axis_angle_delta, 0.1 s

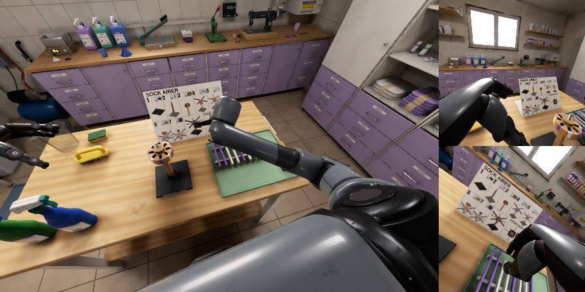R 548 -167 237, -1 1 -100, 98 -18 -1, 16, tips 17 31 124, 25 63 124, 6 63 125, -13 41 66. L 538 333 379, 7 -69 -72, -99 7 -16, 96, tips 17 13 122, 29 -106 123, 6 -107 125, -18 -107 121. Base. Head -20 52. Camera 121 -26 715, 58 -21 -78, -34 -94 0

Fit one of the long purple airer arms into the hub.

right position: 0.0 -2.6 -1.5; rotation: -0.04 0.02 -1.00 9.5; gripper: 1.6; thumb: 0.0 0.0 0.0; index: 0.0 0.0 0.0; middle: 0.0 0.0 0.0; ring: 0.0 0.0 0.0
left position: 0.0 0.0 0.0
base: 0.0 0.0 0.0
